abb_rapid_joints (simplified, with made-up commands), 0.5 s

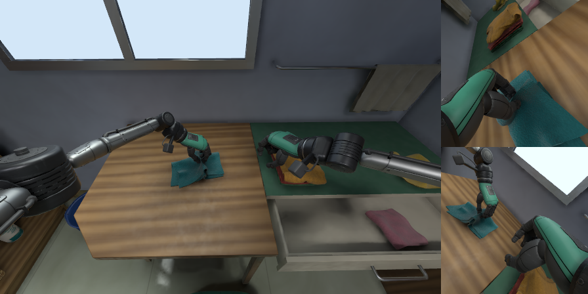R joints 69 72 -85 124 42 -29 44, 469 -137 971, 22 23 -95, 81 49 31, 16, tips 15 25 124, 15 68 125, 7 44 74, -10 40 66, -21 39 60. L joints 70 23 -83 50 111 -56 -70, 576 82 836, 0 -1 -100, -15 99 -1, 2, tips 15 -42 122, 16 -60 126, 3 -59 125, -13 -54 122, -28 -54 109. Torso joints 316. Base. Head 0 41. Camera 109 0 1375, 71 0 -70, 0 -100 0
T_ROB_R: MoveAbsJ [69.2,71.6,-85.1,124.3,42.3,-29.3,44.0], v10, fine, tool0;
T_ROB_R: g_MoveTo 16.1;
T_ROB_R: Set_thumb [14.7,24.9,124.1];
T_ROB_R: Set_index [15.3,68.3,125.4];
T_ROB_R: Set_middle [6.6,43.7,74.4];
T_ROB_R: Set_ring [-9.9,40.2,66.3];
T_ROB_R: Set_little [-20.9,39.5,59.5];
T_ROB_L: MoveAbsJ [69.5,23.0,-83.0,49.6,111.3,-56.0,-69.8], v10, fine, tool0;
T_ROB_L: g_MoveTo 2.4;
T_ROB_L: Set_thumb [14.6,-41.7,122.4];
T_ROB_L: Set_index [15.9,-59.7,125.7];
T_ROB_L: Set_middle [3.1,-58.5,125.1];
T_ROB_L: Set_ring [-13.0,-53.5,121.5];
T_ROB_L: Set_little [-27.6,-54.3,109.2];
Set_torso [315.7];
Set_base [0.0,0.0,0.0];
Set_head [-0.1,41.2];

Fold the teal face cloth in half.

T_ROB_R: MoveAbsJ [69.2,71.6,-85.1,124.3,42.4,-29.4,43.9], v10, fine, tool0;
T_ROB_R: g_MoveTo 16.3;
T_ROB_R: Set_thumb [14.8,24.1,124.1];
T_ROB_R: Set_index [15.2,68.3,125.3];
T_ROB_R: Set_middle [6.5,43.5,73.8];
T_ROB_R: Set_ring [-10.0,40.4,65.6];
T_ROB_R: Set_little [-21.4,39.5,59.0];
T_ROB_L: MoveAbsJ [71.9,27.4,-82.5,57.6,111.6,-56.9,-65.7], v80, fine, tool0;
T_ROB_L: g_MoveTo 0.0;
T_ROB_L: Set_thumb [20.0,-71.3,106.4];
T_ROB_L: Set_index [19.5,-38.5,116.8];
T_ROB_L: Set_middle [4.3,-48.1,120.2];
T_ROB_L: Set_ring [-12.6,-53.3,121.7];
T_ROB_L: Set_little [-27.1,-54.9,109.2];
Set_base [0.0,0.1,0.0];
